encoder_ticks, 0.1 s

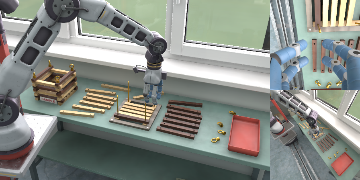R joints -27 32 93 1 55 -52, 837 267 883, 0 1 -100, 20 98 1, 26, tips 18 -21 146, 18 21 147, -18 21 147, -18 -21 147. Torso joints 296. Base. Camera 932 -828 1584, -13 85 -52, 99 16 0
1743,2408,3111,2057,2673,1453,26,18,-21,146,18,21,147,-18,21,147,-18,-21,147,296,0,0,2048

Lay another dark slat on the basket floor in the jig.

1784,2491,3026,2056,2669,1425,26,18,-21,146,18,21,147,-18,21,147,-18,-21,147,296,0,0,2048
